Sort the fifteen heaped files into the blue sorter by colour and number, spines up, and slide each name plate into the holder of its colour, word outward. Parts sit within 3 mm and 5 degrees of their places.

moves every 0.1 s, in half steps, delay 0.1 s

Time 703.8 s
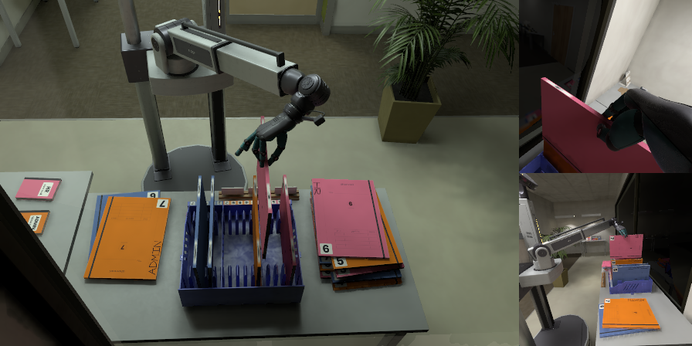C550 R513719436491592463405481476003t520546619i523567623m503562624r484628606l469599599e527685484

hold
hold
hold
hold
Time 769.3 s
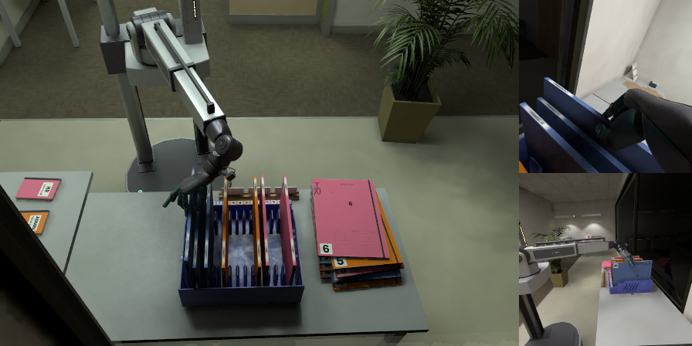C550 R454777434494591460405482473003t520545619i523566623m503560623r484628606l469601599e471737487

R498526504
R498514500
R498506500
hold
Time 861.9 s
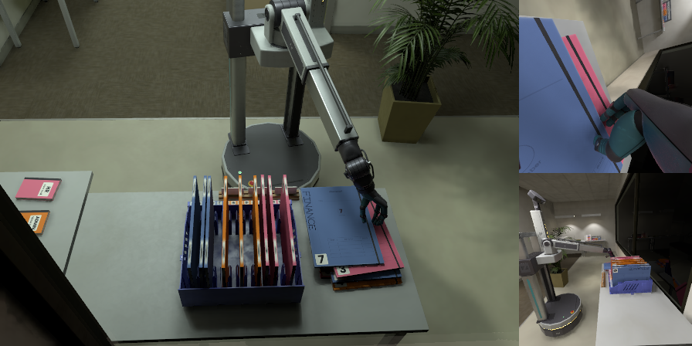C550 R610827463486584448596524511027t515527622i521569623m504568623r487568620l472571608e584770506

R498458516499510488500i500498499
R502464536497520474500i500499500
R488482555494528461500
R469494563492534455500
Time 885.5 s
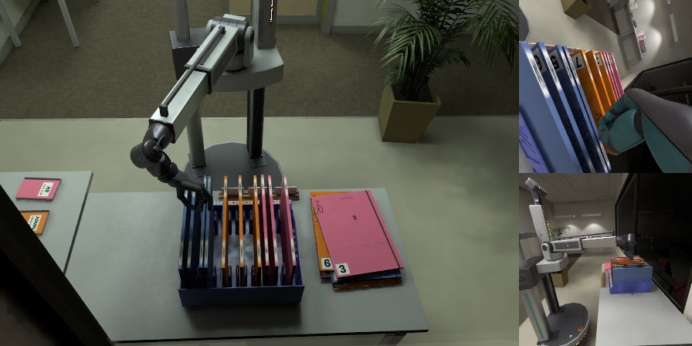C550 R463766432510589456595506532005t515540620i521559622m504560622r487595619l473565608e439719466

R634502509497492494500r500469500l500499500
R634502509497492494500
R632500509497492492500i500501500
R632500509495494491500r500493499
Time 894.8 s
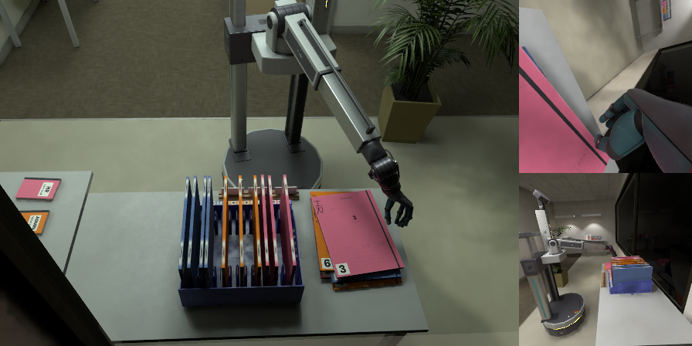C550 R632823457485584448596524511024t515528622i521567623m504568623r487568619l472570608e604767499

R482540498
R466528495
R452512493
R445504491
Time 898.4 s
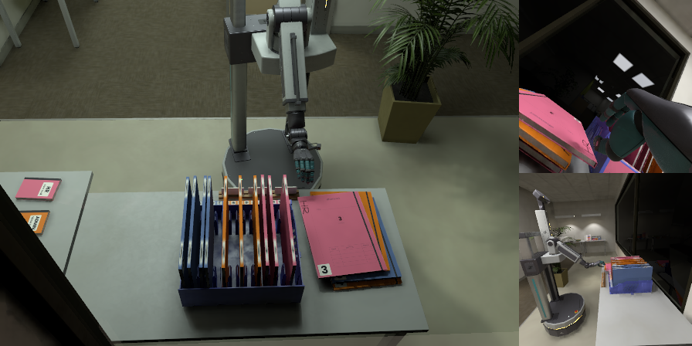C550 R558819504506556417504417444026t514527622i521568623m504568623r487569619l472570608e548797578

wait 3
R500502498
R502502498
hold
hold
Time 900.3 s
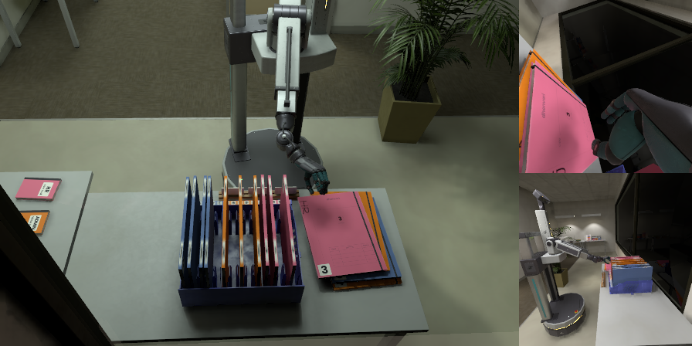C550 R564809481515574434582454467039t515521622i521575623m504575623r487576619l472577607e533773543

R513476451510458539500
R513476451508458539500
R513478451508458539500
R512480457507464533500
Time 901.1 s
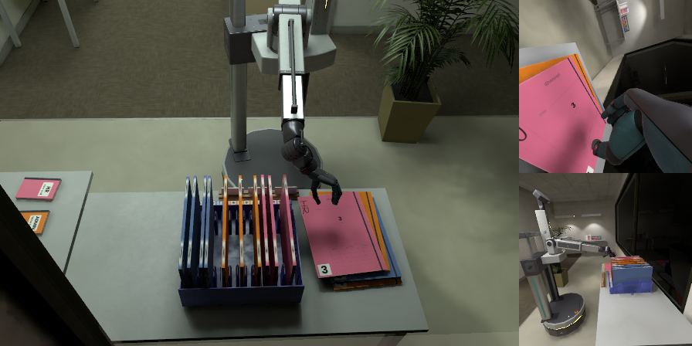C550 R568803467509585448600494506039t515521622i521575623m504575623r487576619l472577607e536755513

hold
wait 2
B502501500
B508505500
R500500498 B517511500
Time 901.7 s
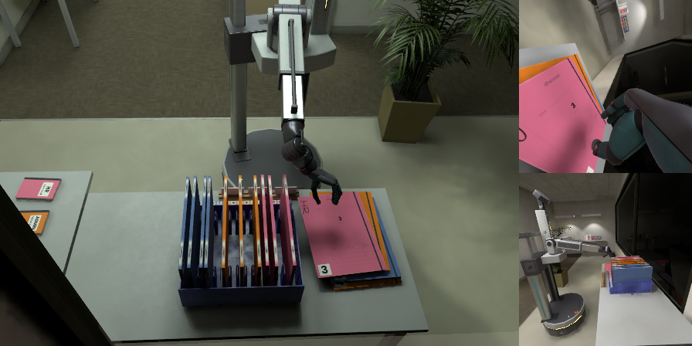C550 R568803467509585448600493506039t515521622i521575623m504575623r487576619l472577607e537755513

B527517500
B536522499
B543527499
B549530499
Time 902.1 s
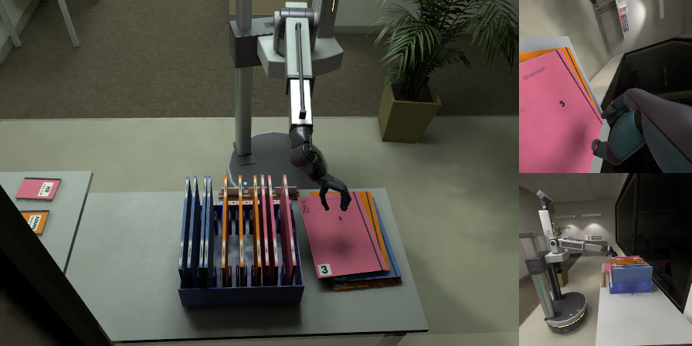C550 R578803456509585448600493505039t515521622i521575623m504575623r487576619l472577607e549755500

B554533499
B557535499
B559537499
B560536499
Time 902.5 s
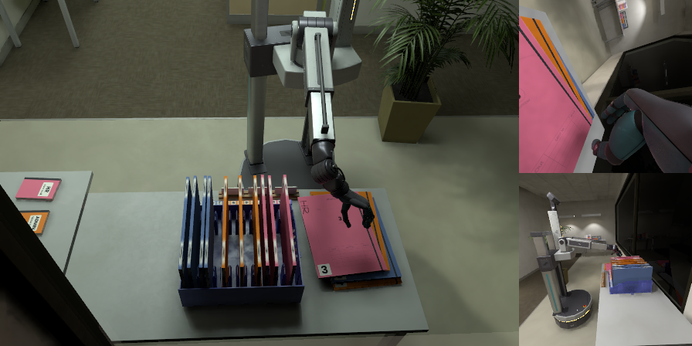C550 R597803437509585448600493505039t515521622i521575623m504575623r487576619l472577607e568755480

B558535500
B554533500
B548530499
B542526499
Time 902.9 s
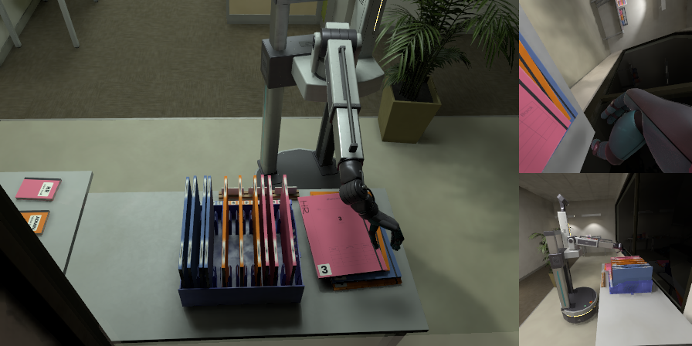C550 R616803417508585448600493505039t515521622i521575623m504575623r487576619l472577607e586755461

B535521499
B527516500
B517510500
B507505500
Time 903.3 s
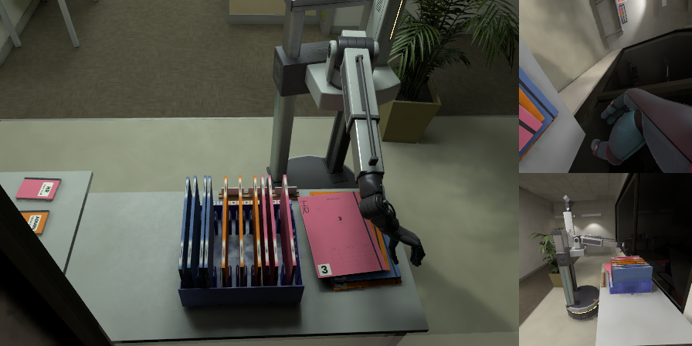C550 R627803406508585448600493505039t515521622i521575623m504575623r487576619l472577607e596755451

hold
hold
hold
hold
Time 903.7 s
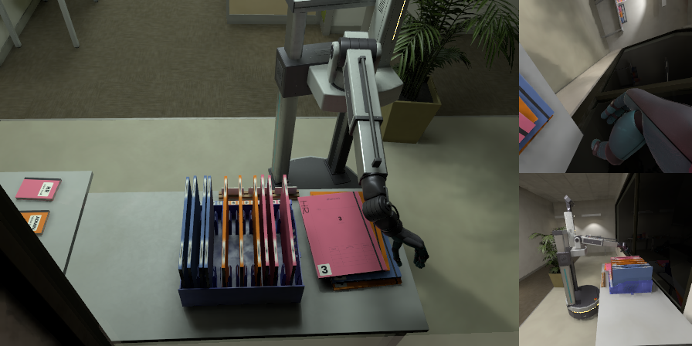C550 R627802406508585448600493505039t515521622i521575623m504575623r487576619l472577607e596755451

hold
hold
hold
hold
R464514499r500499500
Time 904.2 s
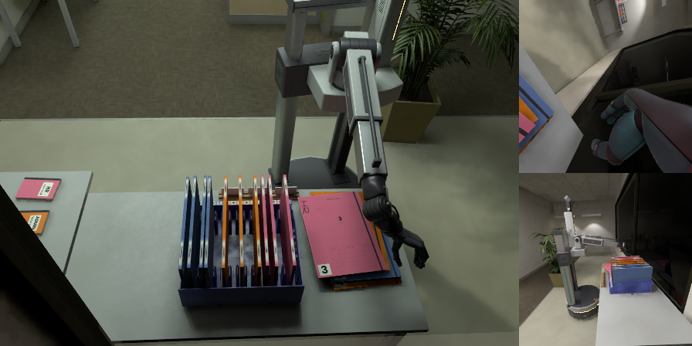C550 R627803406508585448600493505039t515521622i521575623m504575623r487576619l472577607e596755451

R426532497t500496500i500503500m500504500r500503500l500504499
R396544497t500493500i500507500m500507500r500506500l500507499
R384552498t500493500r500507500
R380556497
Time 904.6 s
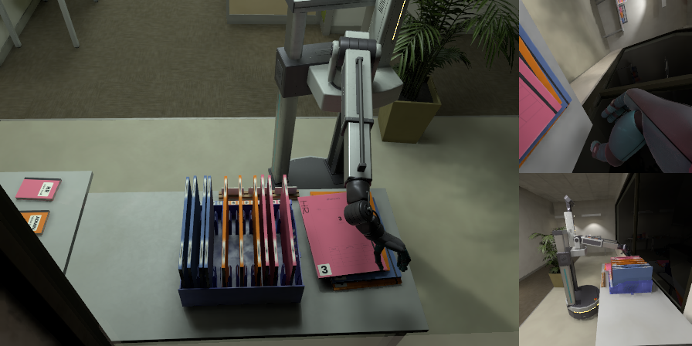C550 R608811406509585447600493505050t515515622i521581623m504581623r487581619l472583606e579762451

R394560499500498502500
R426566499
R462568501
R486562505
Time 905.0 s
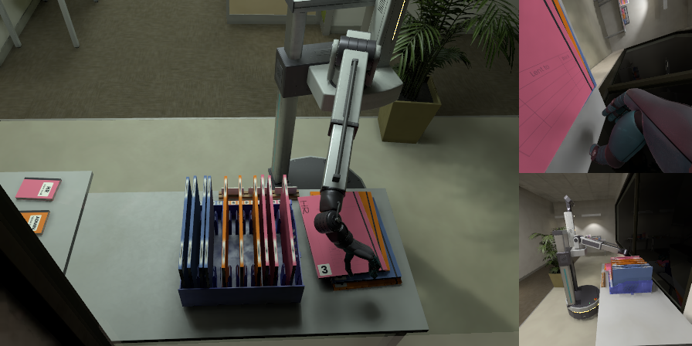C550 R592824406509584447600493506053t515513622i521582623m504582623r487583619l472584606e565774450

R495552514
R495532534
R493512554
R492500564
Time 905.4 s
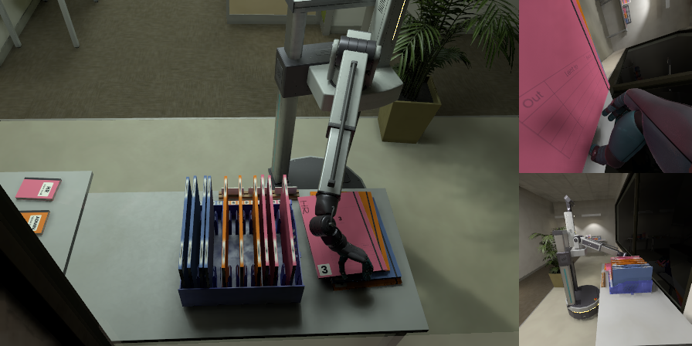C550 R590832412509584447600493506054t514513622i521582623m504582623r487583619l472584606e564780456

R492500566
R492502566t501500500
R492502566
R491500561502500500500t502500500
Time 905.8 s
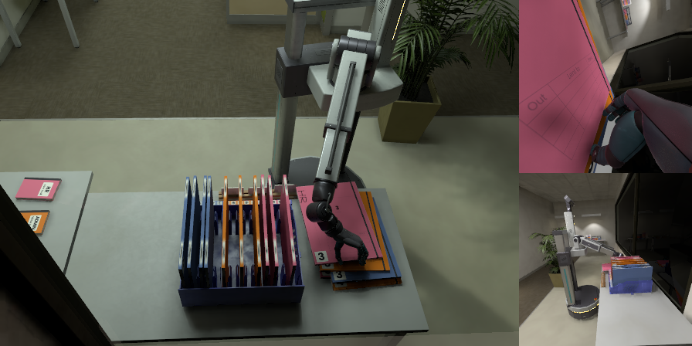C550 R589831426508584447600494506054t514513622i521582623m504582623r487583619l472584606e563779470

R491496553
R496478526
R502460498t502499500
R503470488
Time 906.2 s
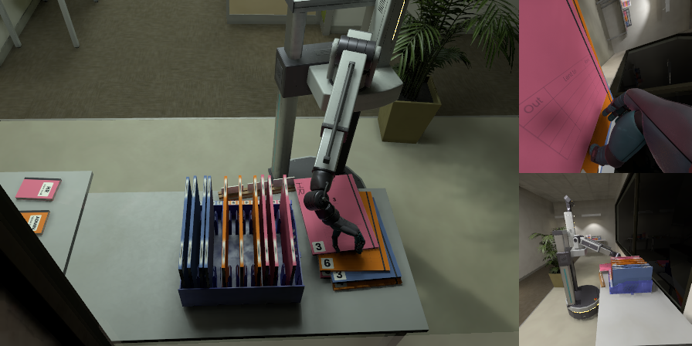C550 R588827433508585447600494506054t515513622i521582623m504582623r487583619l472584606e563775476

R501488492t500500499
Rt499500500
R500500498
hold
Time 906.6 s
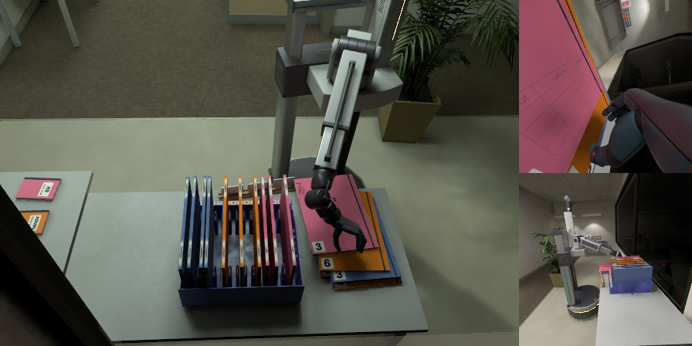C550 R588825432508585448600494506054t515513622i521582623m504582623r487583619l472584606e563774475

R502500498500502498500t500501500m500497500r500498500l500498500
R514498503497510490500t500505500i500496500m500494500r500495500l500495501
R527498508496522482500t500508500i500493500m500491500r500491500l500492502
R541496512492532473500t500511500i500490500m500492500r500489500
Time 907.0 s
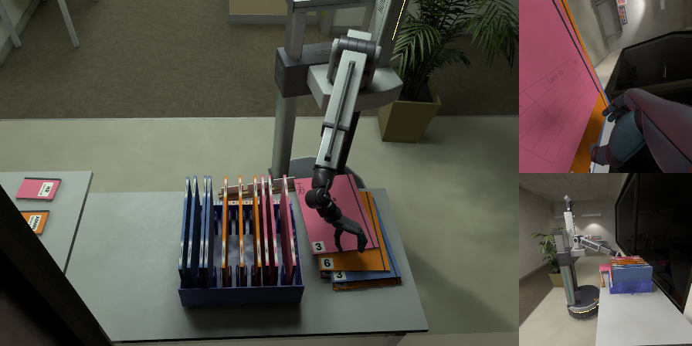C550 R591825433510583446599487498046t515516622i521579623m504576623r487578619l472579607e565775479

R549494512491538467500i500490500m500494500r500493500l500492501
R551494515491540465500t500506500i500495500m500495500r500495500l500496500
R551494515491540465500t500502500i500495500r500497500l500496500
R551494515489540465500t500505498i500494499m500496499
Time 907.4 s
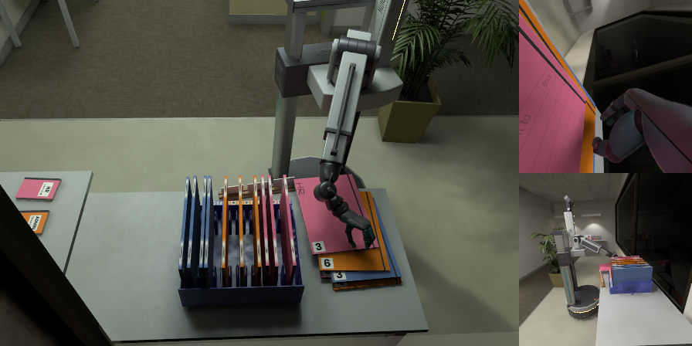C550 R601823435513577437589463473030t515525622i521570623m504569623r487570619l472572608e574781492

R553494515489540465500t500501500i500498500m500499500
R553496515489540465500t500501500
R553496515489540465500m500501500
R553496515489540463500
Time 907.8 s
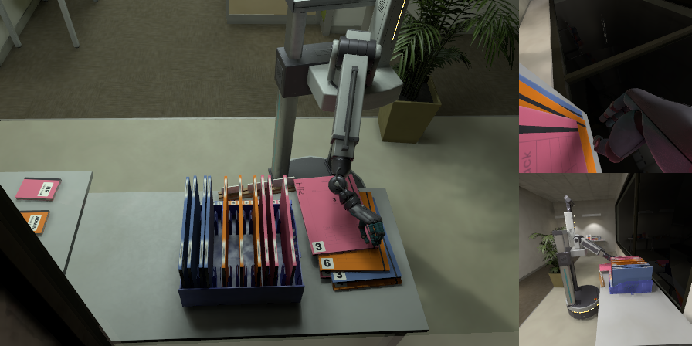C550 R612822438511569428565441453027t515526622i521568623m504568623r487569619l472571608e588788505

R553494515491540463500
R553494515491540465500
R553494515491540465500
R553496513491540465500
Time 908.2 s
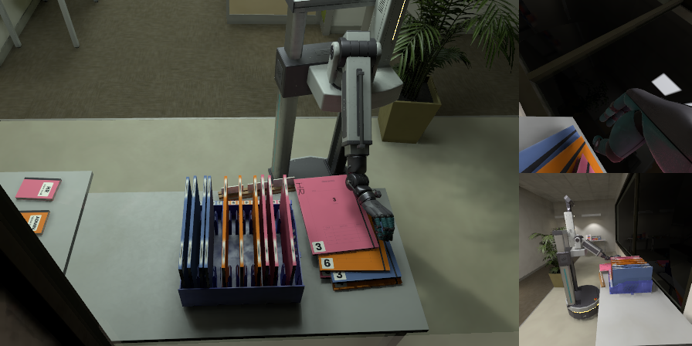C550 R623820441507562421532424443027t515526622i521568623m504568623r487569619l472571608e606793514

R551496513491540467500
R545496510493534471500
R534498507494526477500
R518500504495516488500
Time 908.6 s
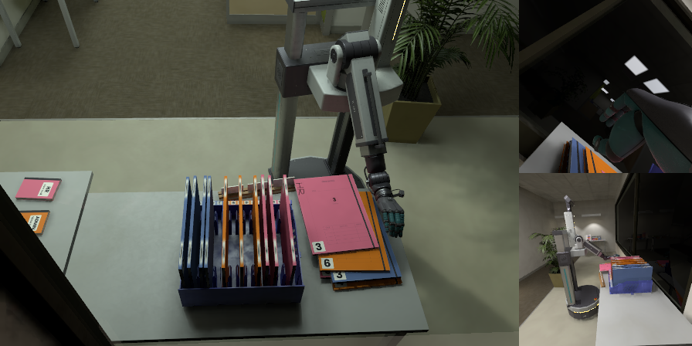C550 R632819444500557418504418443027t515526622i521568623m504568623r487569619l472571608e620796517

R506500501498506496500
hold
R498500496
hold
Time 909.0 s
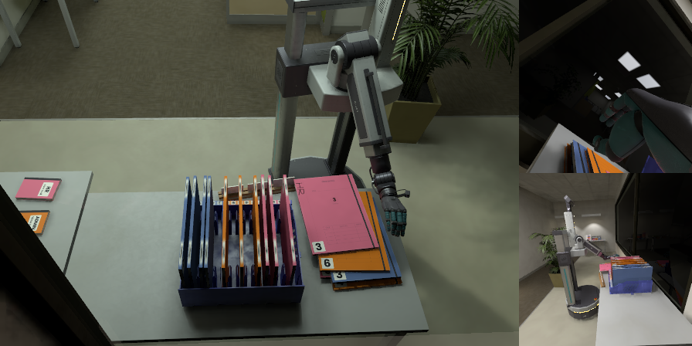C550 R633819444498556417499417444027t515526622i521568623m504568623r487569619l472571608e625797518

hold
R498500498
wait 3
B496498500
B489494500
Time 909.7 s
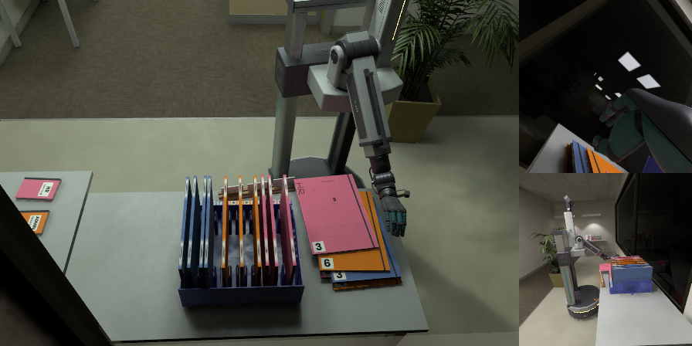C550 R633819444498556417499417444027t515526622i521568623m504568623r487569619l472571608e624797518

B480490500
B472486500
B464482500
B457478501
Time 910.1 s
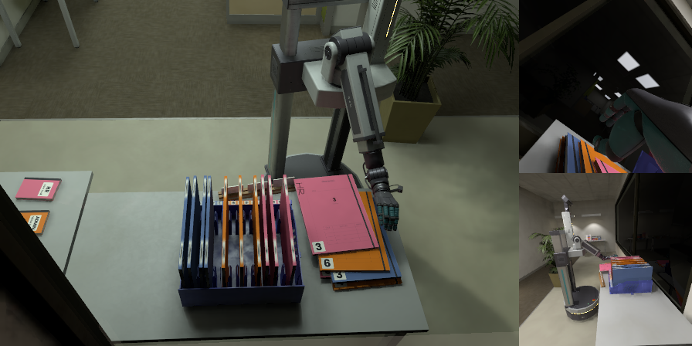C550 R625819454498556417499417444027t515526622i521568623m504568623r487569619l472571608e616797528

B451475501
B445473501
B441471500
B438469500
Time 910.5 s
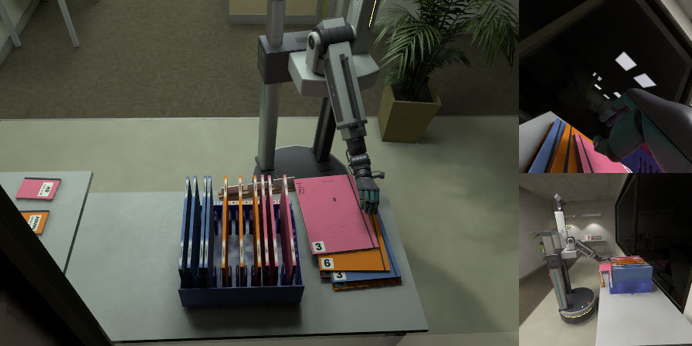C550 R609819473498556417499417444027t515526622i521568623m504568623r487569619l472571608e601797547

B436468501
B435467501
B437468501
B438468501
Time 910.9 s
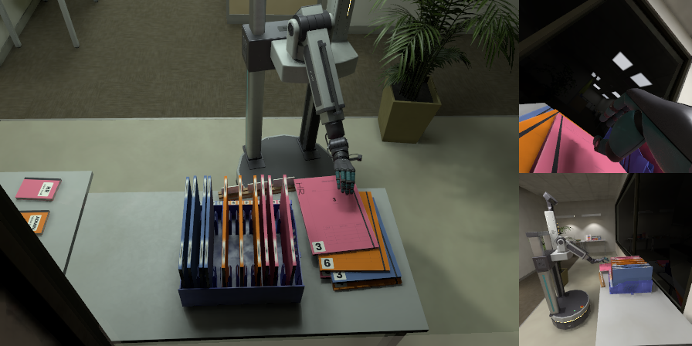C550 R590819496498556417499417444027t515526622i521568623m504568623r487569619l472571608e581797570

B440470500
B445472500
B450475501
B456478501
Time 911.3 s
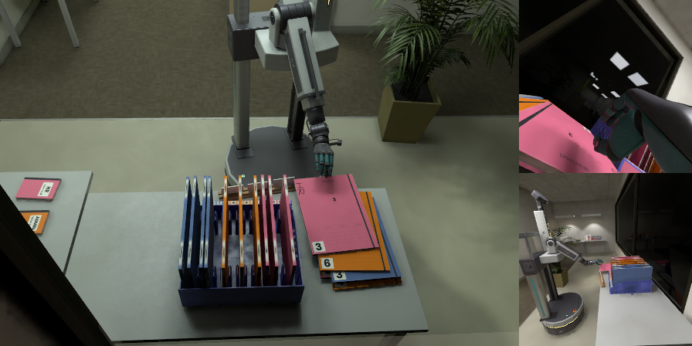C550 R574819517499556417499417444027t515526622i521568623m504568623r487569619l472571608e565797590

B462481500
B470485500
R500502496 B478489500
B487494500
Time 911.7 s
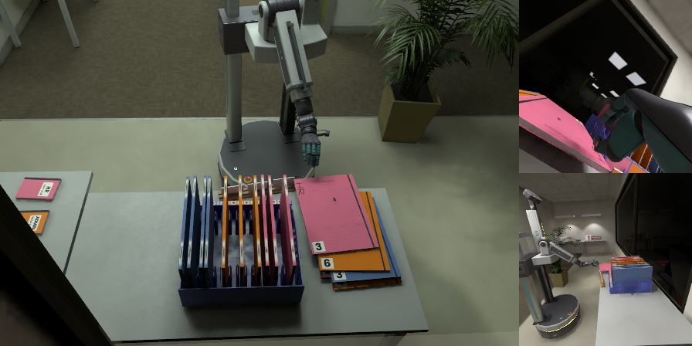C550 R564819528499556417499417444027t515526622i521568623m504568623r487569619l472571608e555798602

hold
hold
hold
hold
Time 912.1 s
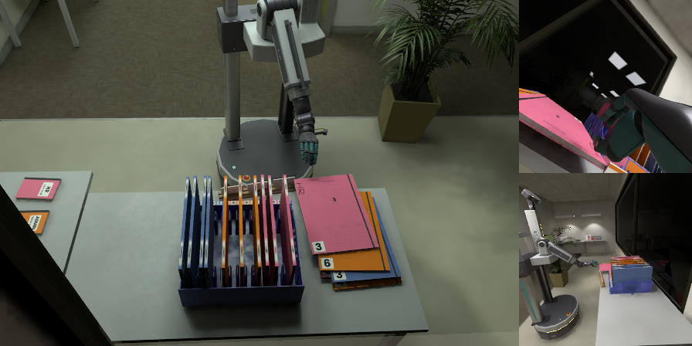C550 R564819529498556417499417444027t515526622i521568623m504568623r487569619l472571608e555798603

hold
hold
hold
R494534495
R491566489
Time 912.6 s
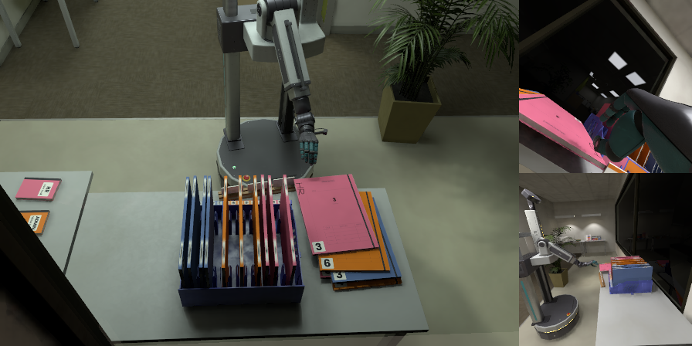C550 R564819529499556417499417444027t515526622i521568623m504568623r487569619l472571608e554799603

R488574475
R490560461500502500500
R493536447
R496512439
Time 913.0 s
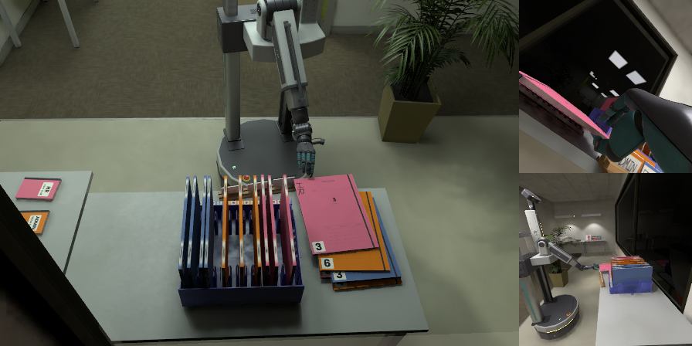C550 R561833523498555417499417445027t515526622i521568623m504568623r487569619l472571608e554811595

R498500454
R500498474
hold
hold
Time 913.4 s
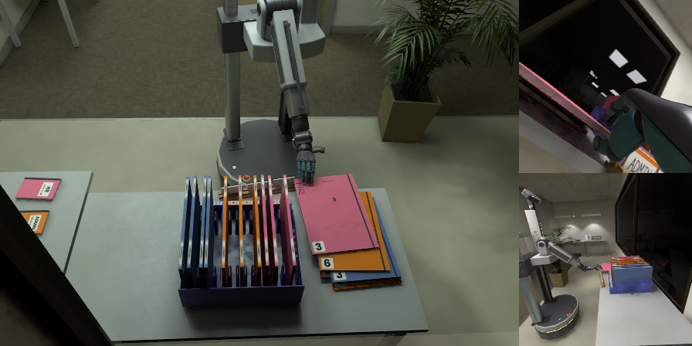C550 R561834515498556417499417444027t515526622i521568623m504568623r487569619l472571608e554812589

hold
R498500498
hold
R498502500
hold
R498500500
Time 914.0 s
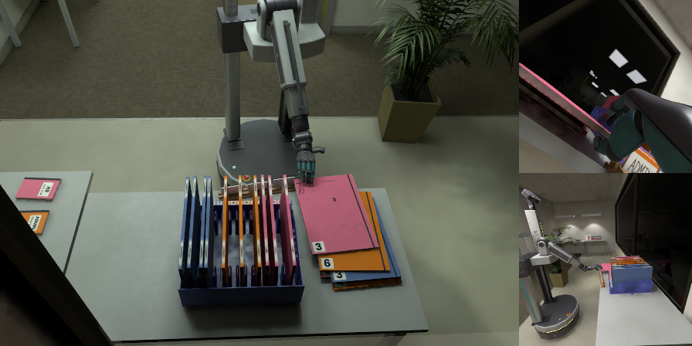C550 R561834515498556417499417444027t515526622i521568623m504568623r487569619l472571608e554812589

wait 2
Rt501507500i500495500m500494500r500494500l501502500
Rt503520496i500488497m500491498r500495501
Rt503520496i500488497m500491498r500495501
Rt503522494i500488497m500490497r500494500l500502500
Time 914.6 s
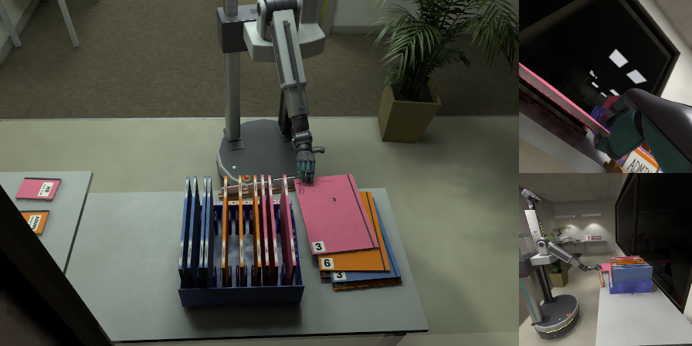C550 R561834515498556417499417444017t516532622i521563623m504564623r487565620l473573608e554812589

Rt503523491i500488496m500491497r500494499l500502500
Rt502524490l500503500
Rt502525490r501496499
Rr501495499
Rr501493498
R500500498502500498500r501491498
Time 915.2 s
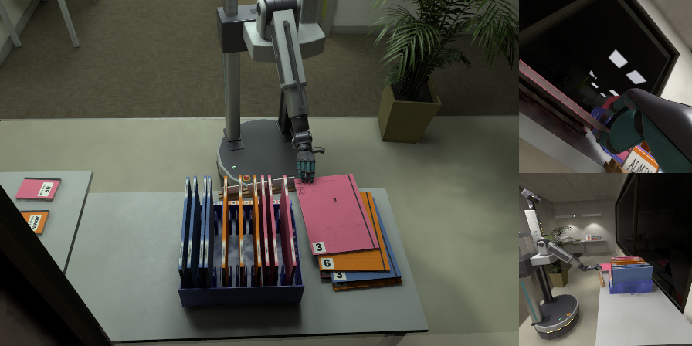C550 R561834515498555417499417445009t516537623i523560622m503561622r488559620l473576607e554812589

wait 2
R500480498497498514500r500499499
R502456500489494529500r499501499
R506444501482486538500r499503499
R508444503476478540500t501522490i499488496r499501499
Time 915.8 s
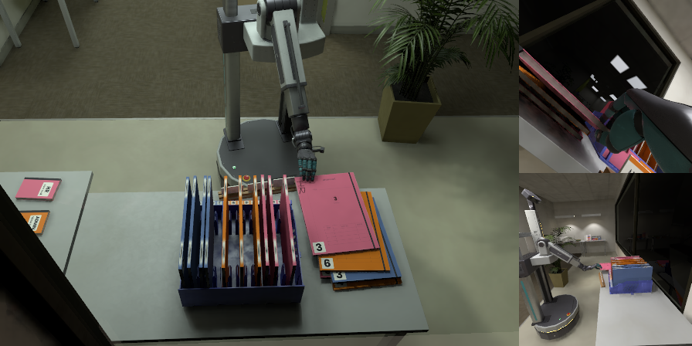C550 R561828515493550414512414450006t518539622i523561622m503559622r487559620l473576607e552808590

R510446503474470540500i499486495m500495498r500499500
R510450503472466538500t499520491m500497499
R512454501475460534500
R514456501479458532500
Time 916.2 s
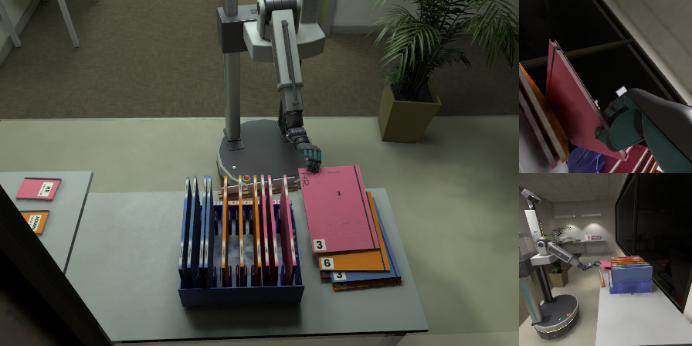C550 R564816516501532405545415472004t520541622i524563622m503557621r487559619l473576607e543805588

R516456502485454533500
R518458502489452533500
R522458502495452534500
R526458500501452534500
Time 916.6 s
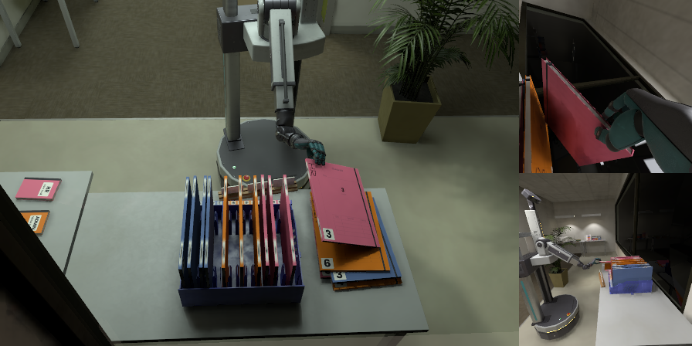C550 R569806516525525406569428499004t519541622i524562622m503557621r487558619l473576607e533795581

R530456501507454535500
R534456501515458538500
R542456502522464540500
R546456500526470543500
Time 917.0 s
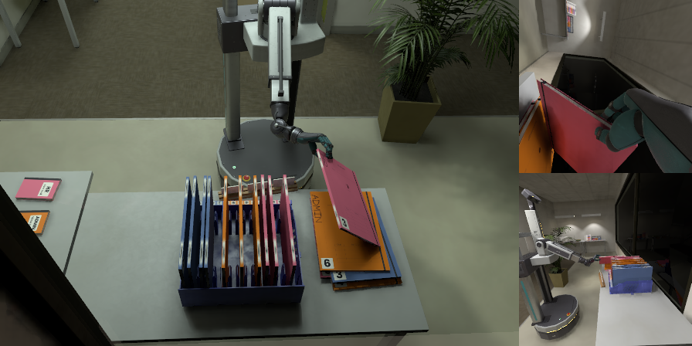C550 R576798517543540419583447518004t519541622i524562622m503558622r487558619l473576607e531776571

R552458501528478545500
R558460502530484547500
R566464504530488547500
R572468503527492549500
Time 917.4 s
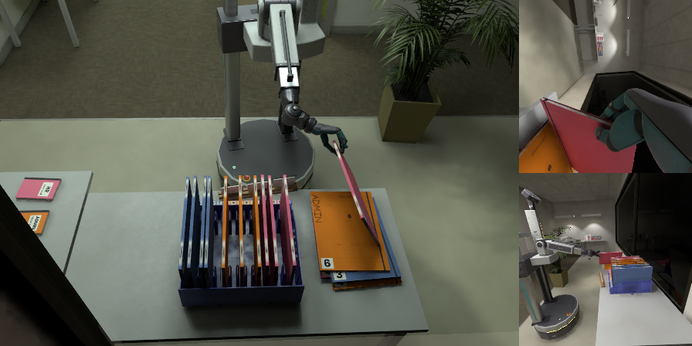C550 R588791518536569437593472523004t518541622i524562622m503559622r487558619l473576607e543753563

R580474506525494551500
R586478506521498550500
R580486508512500545500
R566492506505502537500
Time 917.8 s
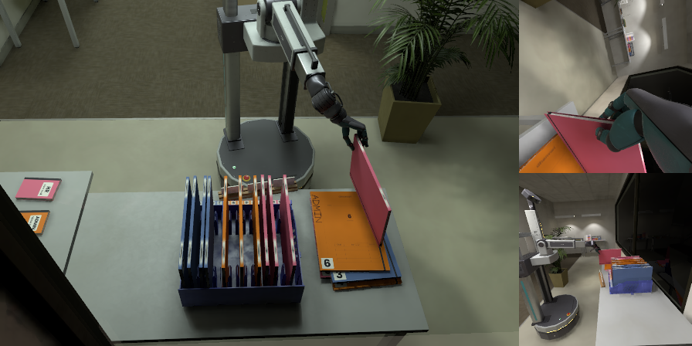C550 R604787520509587451597503524005t517541622i524561622m503560622r487559620l473576607e569737558

R538496504502502522500r501499500
Rr501498500
Rr502497499
R498500500r501496499
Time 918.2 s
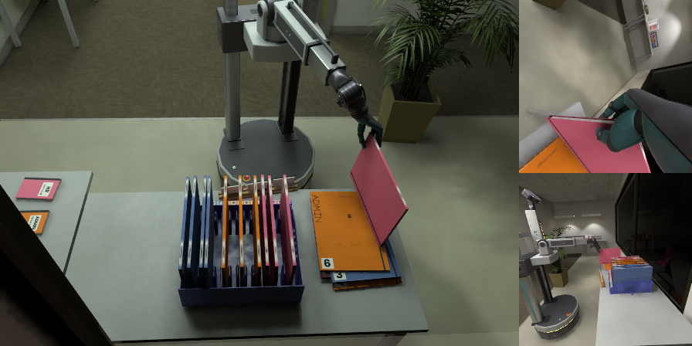C550 R610786521496587452596517523005t517541622i524561622m503560622r488559620l473576607e577734558

Rr501496498
Rr500496498
R498500500
hold
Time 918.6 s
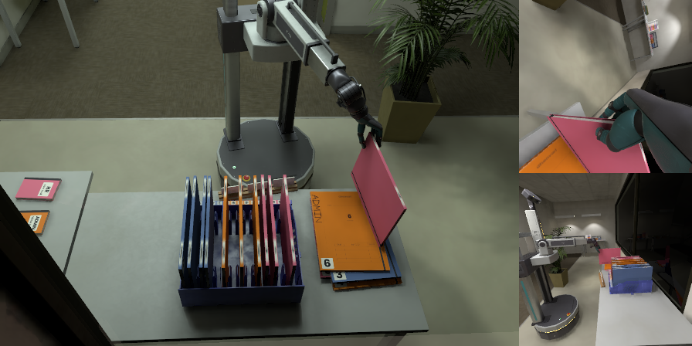C550 R611786521497587452596516523005t517541622i524561622m503559622r488558619l473576607e577735558

hold
R500498500
hold
hold
R498500500t500510496i499493498m500498499r499500500
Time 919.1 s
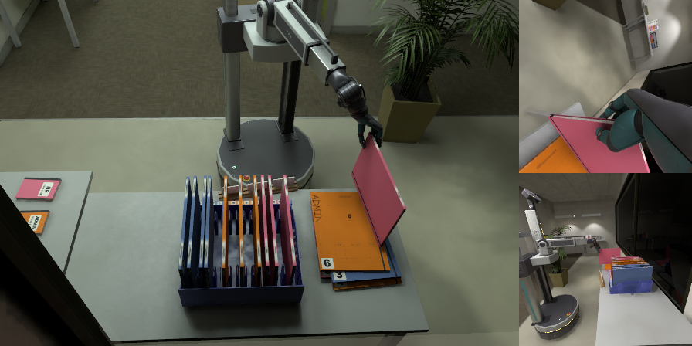C550 R611786521497587452596516523005t517541622i524561622m503560622r488558619l473576607e577735558

Rt500499500i500499500m500499500r500500501
Ri500501500m500501500r500501500l500501500
Rm500501500
Rt500500499i500501500m500502500r500501499l500502500
Ri500501500r500502500l500502500
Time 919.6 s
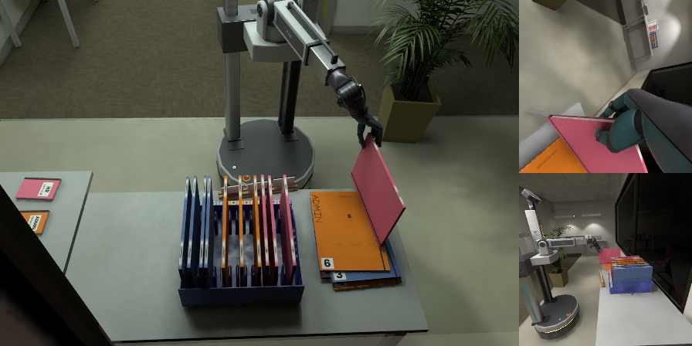C550 R611786521497588452596516523009t518538622i524563622m503561622r488559619l473578607e577735558

Rt500497500i500503500m500503500r500503500l500503499
Rm500502500l500502500
Rt499497500i500503500r500503500l501500500
Rt499497500i499502500r500503500l500498500
R498494480502498498500t499497500r500503500l500497500
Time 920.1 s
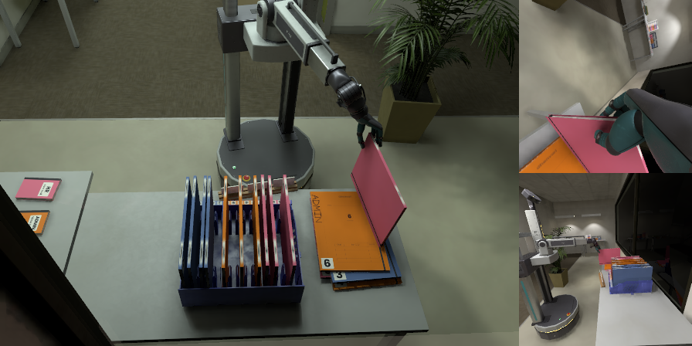C550 R611786521497588452596516523015t517535622i524567622m503564622r488563619l473579607e577735558

R497486445505496494500
R498480415505496490500i500499500l500497501
R498476397505496488500t499497500i499499501m501501500l500496501
R498474393507496489500l500497501
